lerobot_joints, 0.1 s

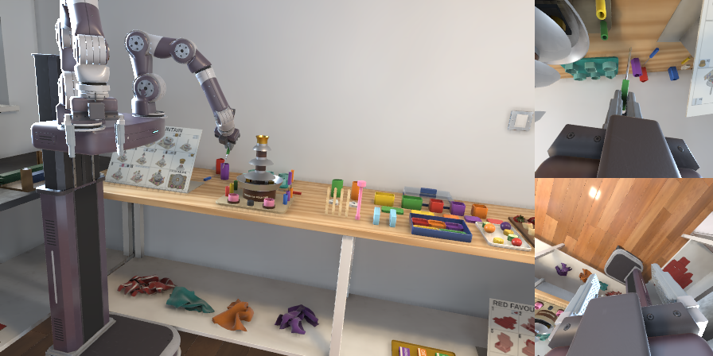R joints 46 -13 48 97 0 48 0, 276 -408 1136, 0 0 -100, -71 -70 0, 94. L joints 16 -12 95 70 109 -52 125, 299 428 1018, -15 73 -66, -97 3 25, 11. Torso joints 830. Base. Camera 896 -1207 1337, -24 94 -25, 96 26 6
{"right_j1.pos": 45.6, "right_j2.pos": -12.7, "right_j3.pos": 48.3, "right_j4.pos": 97.0, "right_j5.pos": 0.3, "right_j6.pos": 47.6, "right_j7.pos": -0.2, "right_grip.pos": 100, "left_j1.pos": 15.6, "left_j2.pos": -11.5, "left_j3.pos": 94.9, "left_j4.pos": 69.8, "left_j5.pos": 108.9, "left_j6.pos": -52.0, "left_j7.pos": 125.2, "left_grip.pos": 12, "t1.pos": 830.2, "forward.pos": 0.0, "left.pos": 0.0, "turn_left.pos": 0.0}

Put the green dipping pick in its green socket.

{"right_j1.pos": 45.6, "right_j2.pos": -12.7, "right_j3.pos": 48.3, "right_j4.pos": 96.9, "right_j5.pos": 0.3, "right_j6.pos": 47.6, "right_j7.pos": -0.2, "right_grip.pos": 100, "left_j1.pos": 15.7, "left_j2.pos": -7.8, "left_j3.pos": 96.9, "left_j4.pos": 66.0, "left_j5.pos": 99.9, "left_j6.pos": -50.2, "left_j7.pos": 139.3, "left_grip.pos": 9, "t1.pos": 830.2, "forward.pos": 0.0, "left.pos": -0.1, "turn_left.pos": 0.0}
